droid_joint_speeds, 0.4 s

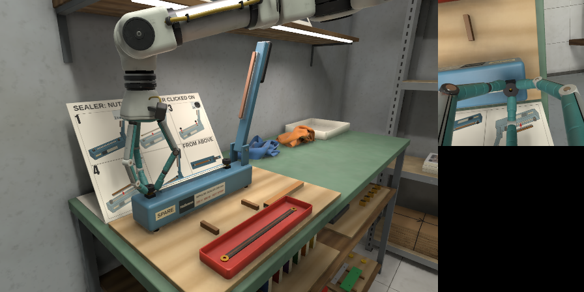R joints 93 24 -106 84 93 -75 10, 653 -93 104, 0 0 -100, 65 76 0, 18, tips 0 -15 199, 13 7 199, -12 9 199. Torso joints 411. Camera 198 204 342, 63 -73 -28, -76 -65 0

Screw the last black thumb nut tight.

[0.05, -0.01, -0.06, 0.00, 0.05, 0.04, 2.16, 0.98, 0.000, 0.000, 0.000, 0.002, 0.000, 0.000, -0.002, -0.002, 0.000, -0.001]
